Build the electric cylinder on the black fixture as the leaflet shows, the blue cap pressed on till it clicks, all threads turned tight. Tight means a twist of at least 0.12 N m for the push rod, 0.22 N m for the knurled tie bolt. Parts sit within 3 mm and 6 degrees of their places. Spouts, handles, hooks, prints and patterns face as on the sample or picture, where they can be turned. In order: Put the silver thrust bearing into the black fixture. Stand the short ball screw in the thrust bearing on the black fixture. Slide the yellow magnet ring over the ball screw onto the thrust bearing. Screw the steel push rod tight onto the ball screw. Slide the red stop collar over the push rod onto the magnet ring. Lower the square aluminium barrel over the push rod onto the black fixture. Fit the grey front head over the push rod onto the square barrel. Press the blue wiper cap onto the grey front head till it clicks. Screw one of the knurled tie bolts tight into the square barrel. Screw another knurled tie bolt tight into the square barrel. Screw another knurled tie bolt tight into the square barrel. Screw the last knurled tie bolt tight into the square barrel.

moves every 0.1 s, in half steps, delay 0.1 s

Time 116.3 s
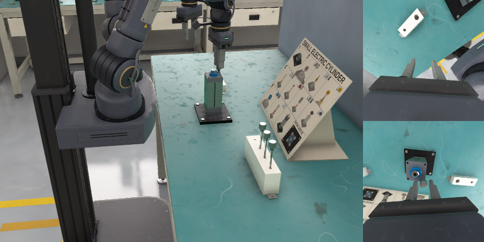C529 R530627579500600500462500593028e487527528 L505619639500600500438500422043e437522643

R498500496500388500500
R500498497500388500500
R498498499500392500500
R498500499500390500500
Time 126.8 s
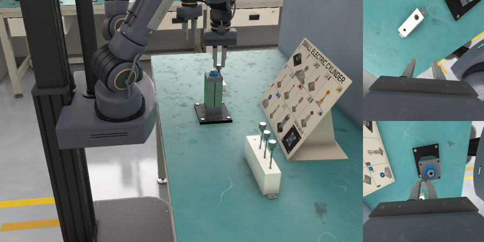C529 R531627579500600500400500507018e495531520 L506619639500600500438500422043e437522643

R497498498500612500500
R497498498500610500500
R497498498499614502500
R497498498500614500500
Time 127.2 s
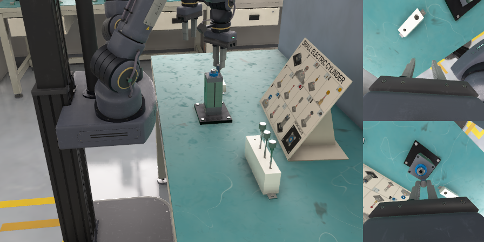C529 R531627579500600500437500577018e490528525 L506619639500600500438500422043e437522643

R497498498500612500500
R497498498500612500500
R497498498500612500500
R497498498500612500500
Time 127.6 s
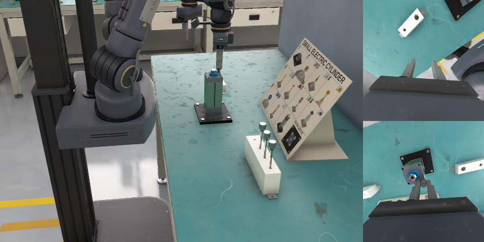C529 R531627579500600500515500599018e485527530 L506619639500600500438500422043e437522643

R497498498500612500500
R497498498500612500500
R497498498500614500500
R497498498500614500500
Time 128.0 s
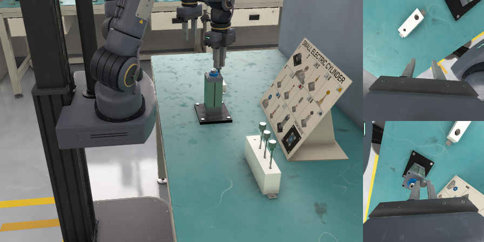C529 R531627579500600500583500556018e480526536 L506619639500600500438500422043e437522643

R497498498500612500500
R497498498500604500510
R498498499500568500500
R498498499500520500500
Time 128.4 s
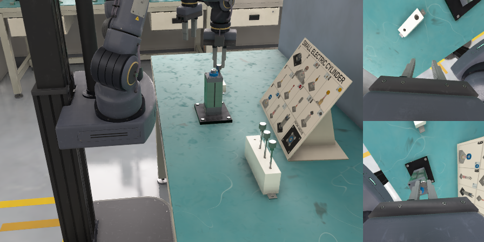C529 R530627579500600500597500477018e474527543 L506619639500600500438500422043e437522643

R498498499500458500500
R498498499500412500500
R500498497500392500500
R498496496500388500500
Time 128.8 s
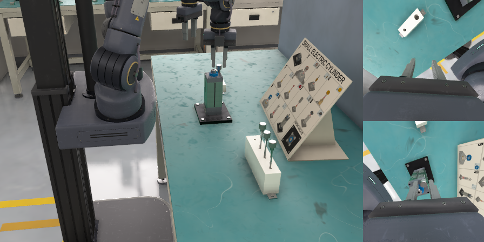C529 R530627579500600500599500488028e476526541 L505619639500600500438500422043e437522643

R497496498500388500500
R498498499500388500500
R500500497500386500500
R500500497502388501500
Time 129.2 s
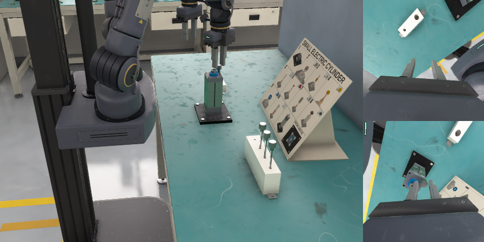C529 R530627579500600500576500565028e481526534 L506619639500600500438500422043e437522643

R497498498502388501500
R498498499500386500500
R498498499500388500500
R498500499500388500500
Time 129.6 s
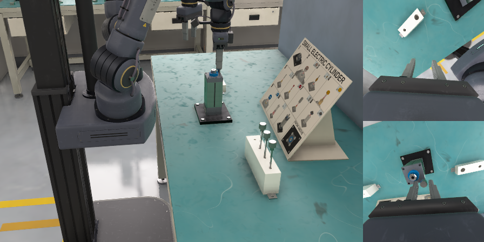C529 R530627579500600500492500600028e487527528 L506619639500600500438500422043e437522643

R498500499500390500500
R497498498500388500500
R498498499500390500500
R498498499500388500500
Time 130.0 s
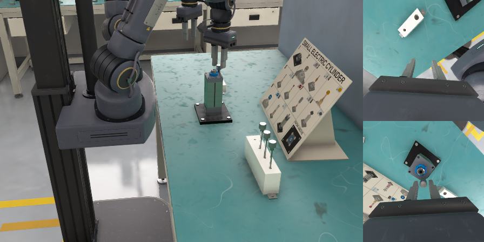C529 R530627579500600500428500569028e492529523 L506619639500600500438500422043e437522643

R498500499500388500500
R497500498502388501500
R497500498502388501500
R500498497500388500500
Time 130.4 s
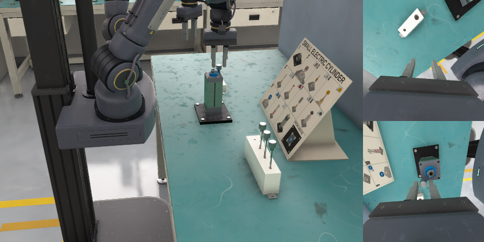C529 R530627579500600500401500483028e497532519 L506619639500600500438500422043e437522643

R500498497501390498500
R498498499501388498500
R497500498500386500500
R498500499500386500500
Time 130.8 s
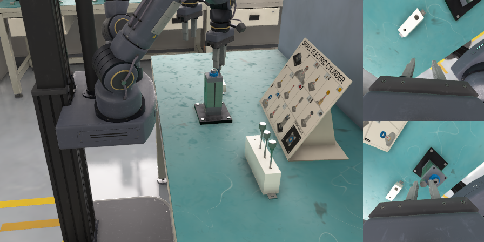C529 R530627579500600500437500422028e501535514 L506619639500600500438500422043e437522643

R498498499500388500500
R498498499500388500500
R498500499500388500500
R498500499500394500484
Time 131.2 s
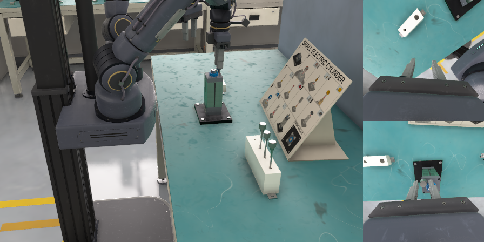C529 R530627579500600500525500403028e506539511 L506619639500600500438500422043e437522643

R497500498500432500500
R498498499502472501500
R498498499
hold
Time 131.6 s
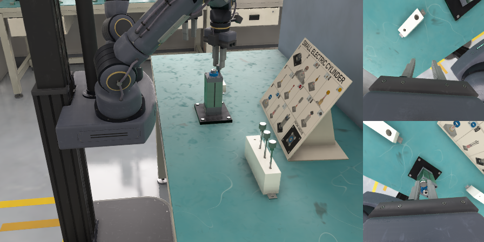C529 R530627579500600500570500429018e509542508 L506619639500600500438500422043e437522643

hold
R498498499500500500492
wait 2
R498498499500546500500
R498498499500594500500
R498498499500612500500
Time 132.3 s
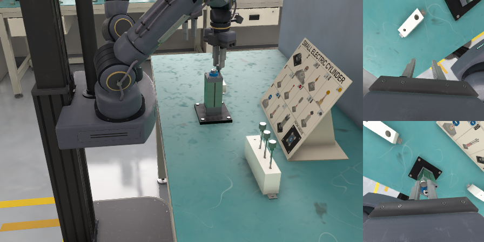C529 R530627579500600500568500427018e509542509 L506619639500600500438500422043e437522643

R500498497500612500500
R500498497500612500500
R500498497500610500500
R500498497498612499500
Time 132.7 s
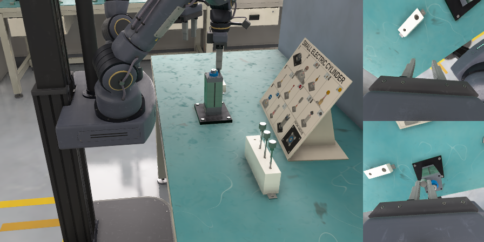C529 R530627579499600500493500400018e504537512 L505619639500600500438500422043e437522643

R498498496498612499500
R498498496498612499500
R498498496498612499500
R498498496498612499500
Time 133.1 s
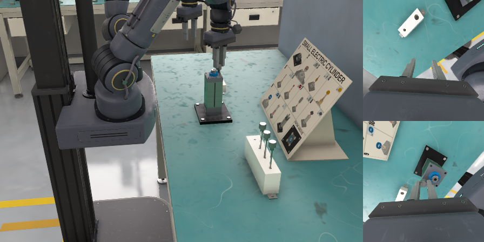C529 R530627579500600500415500447018e499533516 L506619639500600500438500422043e437522643

R498498496499614502500
R498498496499610502500
R498498496499612502500
R498498496499612502500
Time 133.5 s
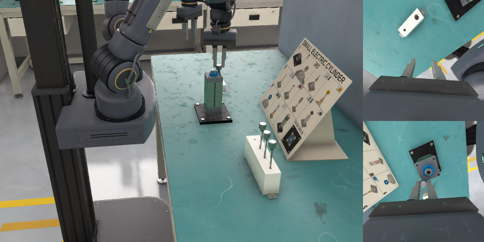C529 R530627579500600501401500516018e494530521 L505619639500600500438500422043e437522643

R498498496499612502500
R498498496499610502500
R495498497499612502500
R495498497500610500500
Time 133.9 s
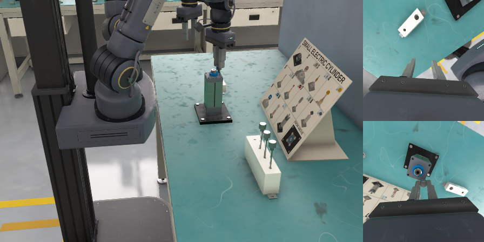C529 R531627579500600500455500589018e489528526 L506619639500600500438500422043e437522643

R495498497500610500500
R495498497500612500500
R497498498500610500500 L498498496
R497498498500614500500
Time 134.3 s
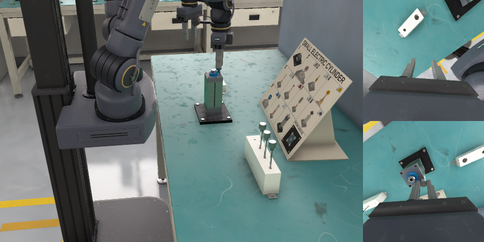C529 R531627579500600500535500594018e484527531 L506619639500600500438500422043e437522643

R497498498500612500500
R497498498500612500500
R497498498500612500500
R496498499500610500500
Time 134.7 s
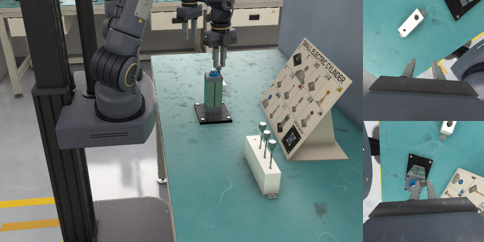C529 R531627579500600500589500545018e479526538 L506619639500600500438500422043e437522643

R497498498500604500510
R498498499500566500500
R498498499500518500500
R498498499500460500500
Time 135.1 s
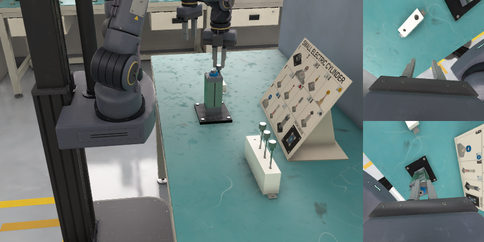C529 R530627579500600500595500469018e474527544 L506619639500600500438500422043e437522643

R498498496500412500500
R500498497500392500500
R498498499500388500500
R498498499500390500500
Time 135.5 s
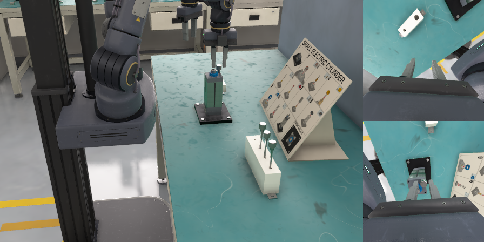C529 R530627579500600500600500509028e478526539 L506619639500600500438500422043e437522643

R498498496500390500500
R497498498500386500500
R498498499502388501500
R498498499502386501500
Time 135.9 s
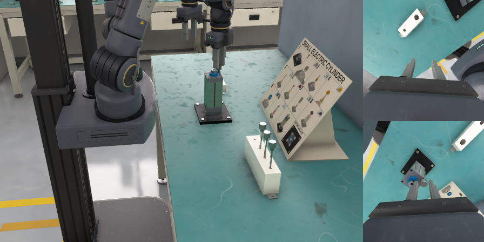C529 R530627579500600500561500579028e483526533 L506619639500600500438500422043e437522643

R500498497500388500500
R498500499500388500500
R498500499500390500500
R497500498500390500500
